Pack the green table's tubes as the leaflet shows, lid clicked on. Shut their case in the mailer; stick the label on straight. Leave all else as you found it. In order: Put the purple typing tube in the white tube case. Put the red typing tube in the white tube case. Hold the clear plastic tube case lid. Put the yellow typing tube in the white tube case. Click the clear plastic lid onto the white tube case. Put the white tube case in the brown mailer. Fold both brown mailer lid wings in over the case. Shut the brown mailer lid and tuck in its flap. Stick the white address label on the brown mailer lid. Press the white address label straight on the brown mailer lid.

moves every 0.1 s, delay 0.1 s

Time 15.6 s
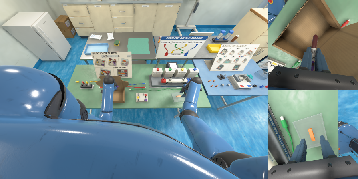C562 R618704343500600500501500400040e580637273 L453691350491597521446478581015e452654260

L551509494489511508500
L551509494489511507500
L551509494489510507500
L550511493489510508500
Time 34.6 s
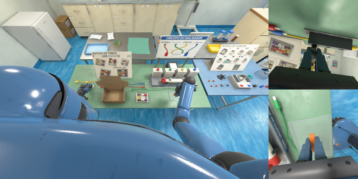C562 R600697339500600500500500400013e570644265 L374712376499550586400500500015e430649278

L500484500
L502468498500500499500
L513466490498501494500
L525471482497501488500
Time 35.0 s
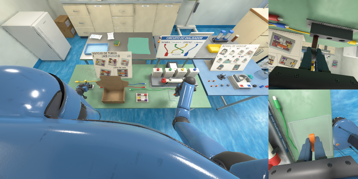C562 R600697339500600500500500400013e570644264 L375703375500551586400502500015e433650276

L532475477497500484500
L536479474496501483500
L538482475494501482500
L538483477494500482500
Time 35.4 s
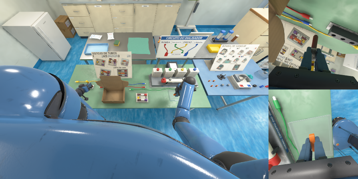C562 R600697339500600500500500400013e570644265 L389692365513555583403525499015e442653268

L539484480493500482500
L539484482492500483500
L539485483491500484500
L539486484490499484500
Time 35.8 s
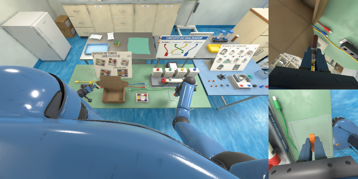C562 R600697339500600500500500400013e570644264 L407685356527559576413548493015e451654261

L539487487490499484500
L539488489489499484500
L539489490488498485500
L540491491487498486500
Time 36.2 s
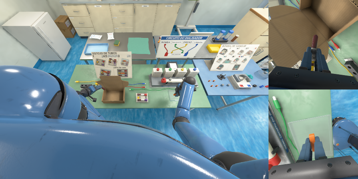C562 R600697339500600500500500400013e570644265 L424679351539563567427565481015e456653256

L540493493487497487500
L539494495486497488500
L539495496486497489500
L539496496486496490500
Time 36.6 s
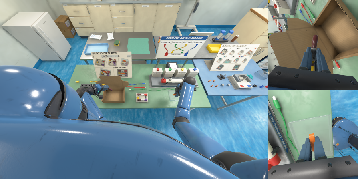C562 R600697339500600500500500400013e570644265 L441676348548568555441572463015e458653252

L539498496485495490500
L538501498484495491500
L539502499484495492500
L539503499484495493500
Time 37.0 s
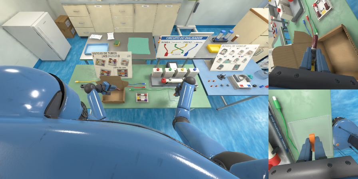C562 R600697339500600500500500400013e570644265 L459676347554573543455568442015e456653250

L539506499484494494500
L539509499484493494500
L539511499484493495500
L540514500484493497500
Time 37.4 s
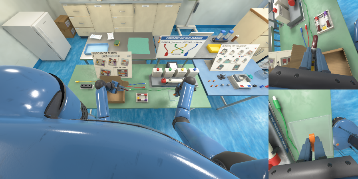C562 R600697339500600500500500400013e570644264 L477680346557577529467554422015e453653251

L539517500484492498500
L539520499484492499500
L540523498484491499500
L540525497484491500500
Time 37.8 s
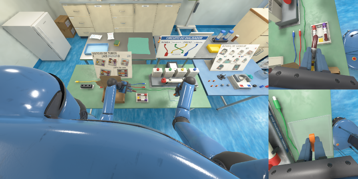C562 R600697339500600500500500400013e570644265 L495688346556581516479533408015e452654257

L539529496485490501500
L539533495485490502500
L537535495486490503500
L533535495488491503500
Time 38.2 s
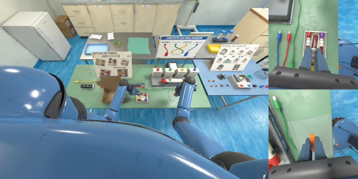C562 R600697339500600500500500400013e570644265 L512702344552585505493510401015e454653265

L521532497493495501500
L508527499497498500500
L501515500
L499504500
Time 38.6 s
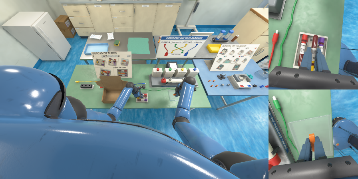C562 R600697339500600500500500400013e570644264 L520715342550587499500499400015e457653271

L499500500
hold
L500501500
L501505501
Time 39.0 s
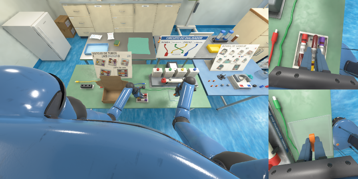C562 R600697339500600500500500400013e570644265 L520715343550587500500500400015e457653271

L502509502
L502510502
L501508502
L500506501
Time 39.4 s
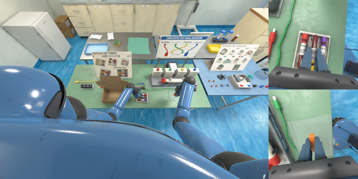C562 R600697339500600500500500400013e570644264 L521719343550587500500500400015e458653272

L500505500500499500506
L500503499
hold
hold
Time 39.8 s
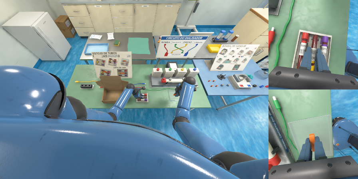C562 R600697339500600500500500400013e570644265 L521721344550587500501500400015e458652273

hold
hold
R485499501 L499487500
R468499502 L498474500501501500519
R458500502 L490470501505505499500
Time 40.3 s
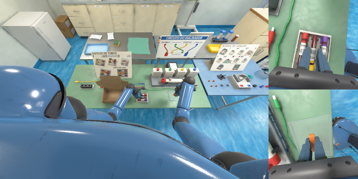C562 R597697339500600500500500400013e569644264 L520719343550587500501500400021e458653272

R453500502 L481472502508509497500
R451499503 L475477502510511497500
R451500503 L472482503511512497500
R451500503 L471485503512513497500
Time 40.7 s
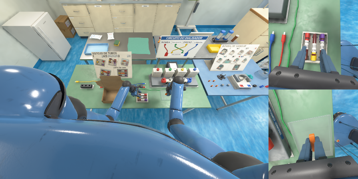C562 R577697340500600500500500400013e562646262 L513707344553585504489511401040e455653267

R451500503 L471486503512514497500
R452500503 L470488503512513499500
R452500503 L469490503513513500500
R451500503 L469491503513513500500
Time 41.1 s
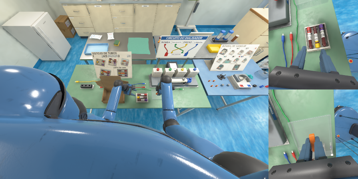C562 R555697342500600500500500400013e555647262 L500700346557582508471530409040e453654262

R451499503 L468491503512513500500
R452499503 L466492502512513502500
R453502503 L465493502511514503500
R461514503 L464495503510515504500
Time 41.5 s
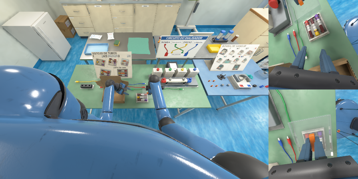C562 R533697343500600500500500400013e548645264 L485696347559580513453546425040e452654260

R472526502 L462496503509515505500
R486529501 L461498503508515505500
R497526500 L461499503508515505500
R501515500 L462500502508515506500
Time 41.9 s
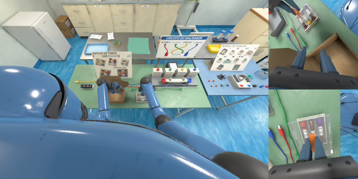C562 R521706344500600500500500400013e543643267 L468695348556582511435552445040e452654264

R501504500500500500500 L461501502508516506500
L461502502508516506500
L461502503508515506500
L461503503507516506500
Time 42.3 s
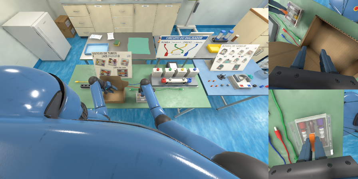C562 R520711344500600500500500400013e543643267 L451695349552585509420552470040e448653269

L461503503506516506500
L462504503506516506500
L463504502507516506500
L464504502507516505500
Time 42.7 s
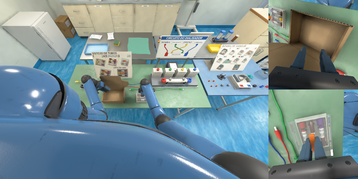C562 R521711344500600500500500400013e543643267 L433697350547588506412547496040e443652276

L465504502506516505500
L465504502505517505500
L465504502504517504500
L466503502502517502500
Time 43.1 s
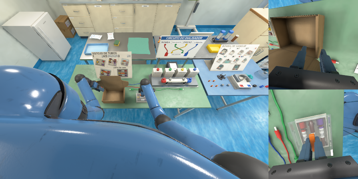C562 R521710344500600500500500400013e543643267 L417699351542591503411540523040e437649283

L467502501500518501500
L468502501500518501500
L469501501500518500500
L471500501500518498500
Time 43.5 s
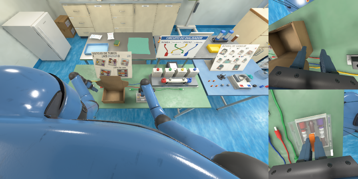C562 R521711344500600500500500400013e543643267 L404700351540592495419538544040e427644292

L474498501500517497500
L480498501501514497500
L485498500501511498500
L491499500500506499500
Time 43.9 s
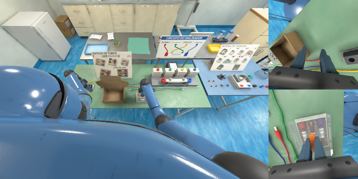C562 R521711344500600500500500400013e543643267 L391700352541590484437541566040e418636301

hold
hold
hold
R501506499
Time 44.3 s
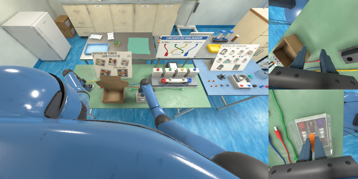C562 R521711344500600500500500400013e543643267 L388700352541589481441542569040e415634303

R501513498
R501514499
R500511500
R500510500
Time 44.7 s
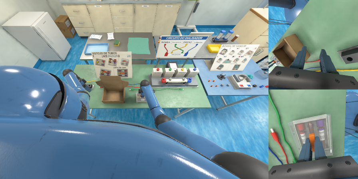C562 R521714343500600500500500400013e543643268 L389700352541589481441542569040e415634303

R501511499
R500508500
R501510500
hold
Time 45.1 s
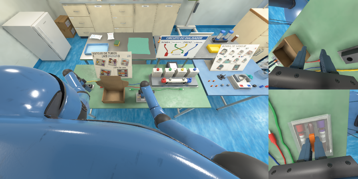C562 R521718344500600500500500400013e543643269 L389700352541589482441542569040e416634303

R501511499
hold
hold
R501503499
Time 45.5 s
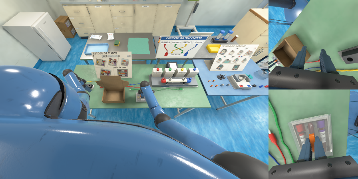C562 R521718345500600500500500400013e543642270 L389700353541589482441541569040e416634304

R501495499
R501482500
R500469501
R500463498
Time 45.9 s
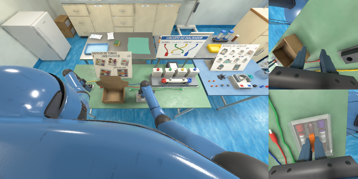C562 R521715343500600500500500400013e543643267 L389700352541589481441542569040e415634302

R499460498
R499466499
R500476501 L500500500
R500487501
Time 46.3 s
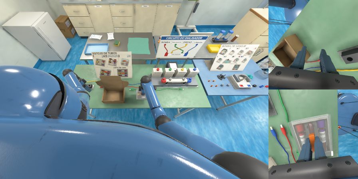C562 R521699344500600500500500400013e543644267 L389699352541589481441542569040e415634303

hold
hold
hold
B500500501
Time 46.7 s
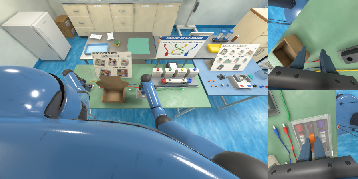C562 R521696343500600500500500400013e543644266 L389700352541589481441542569040e415634302

B499503508
B496508521
B493514535
B490519548
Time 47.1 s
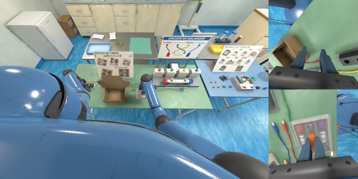C562 R520696343499600500500500400013e541644266 L388699352540590481440541569040e414634303

B488523559
B486525566
B485526569
B485526569
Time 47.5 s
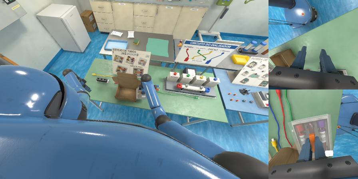C562 R521696343500600500500500400013e544643266 L389700352541589481441542569040e416634302

B487525565
B488522558
B490518548
B493513536
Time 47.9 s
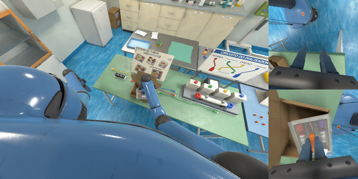C562 R521696343500600500500500400013e544644267 L389700352541589481441542569040e416634303

B496508522
hold
hold
hold
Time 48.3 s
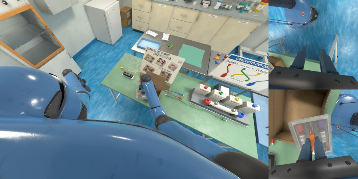C562 R521696344501600500500500400013e545644267 L389700352541589482441542569040e417634303

hold
hold
hold
hold
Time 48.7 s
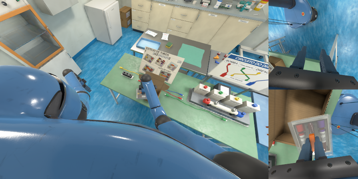C562 R521696343500600500500500400013e543644267 L388699352541589481441542569040e415634303

hold
hold
hold
hold
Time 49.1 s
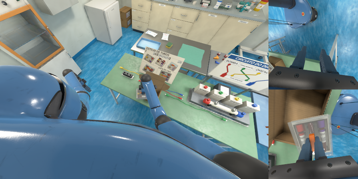C562 R521696343500600500500500400013e543644267 L389700352541589481441542569040e416634303

hold
R506499504500506500500 L515498505502504498500
R515500508500511500500 L532496511504509496500
R521501511500515500500 L544495516506512496500
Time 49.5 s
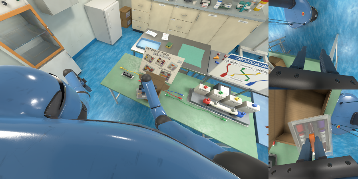C562 R522696344500600500497500400013e544643267 L392699353542589482443541571040e417635303

R523501513500517500500 L549494519506513495500
R524500513500517500500 L550494520506513494500
R522500512500517500500 L548494520507514494500
R518500510500515500500 L547494520507514494500
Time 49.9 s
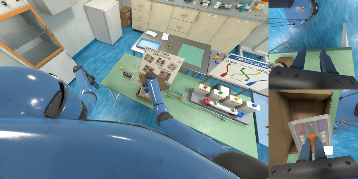C562 R531697349500600500472500404013e546642271 L411697361544588481461538584040e426638304

R513500508500511500500 L547494521507514494500
R507500504 L548494521507514494500
R503499501 L548493521507513494500
L548493519507513494500
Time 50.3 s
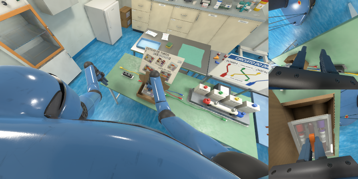C562 R538697353500600499457499410013e549640274 L431695369547586480481532593040e434637308

R500498499501501500500 L549494518507513494500
L549494517507513494500
R499499499500500500500 L549494516506513494500
L550494515506512494500
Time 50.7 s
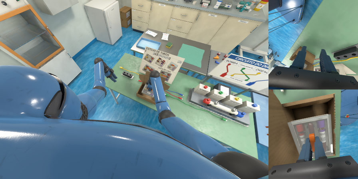C562 R538697353500600500456500410013e549640273 L455692379550584479506521598040e441635314

R500499500 L551494514506512495500
L550495512506512495500
L551495510506511495500
L551495509506510495500
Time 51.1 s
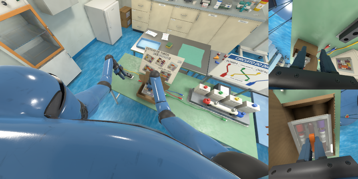C562 R538697353500600500456500410013e549640274 L478690385553582476527511596040e450630321

L550494508505510496500
L542495506504508497500
L532497504504506497500
L517498502
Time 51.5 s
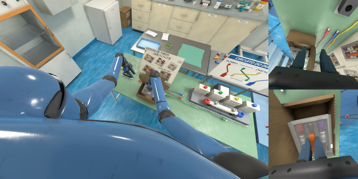C562 R538697353500600500456500410013e548640274 L500688389553580473541503591040e460623327

L504499500
hold
hold
hold
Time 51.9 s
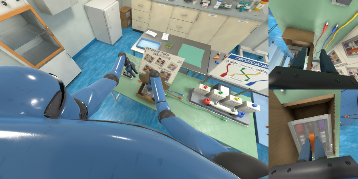C562 R538697353500600500456500410013e549640274 L504688390554580474544500590040e462622328

hold
R500516499500501500500
R500532499
R500538499500501500500
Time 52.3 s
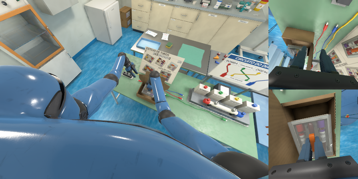C562 R538700353500600500455500410013e548640274 L504688390554580474544500590040e462622328

R500536500500502500500
R500526499
R500515499501500500515
R500506499
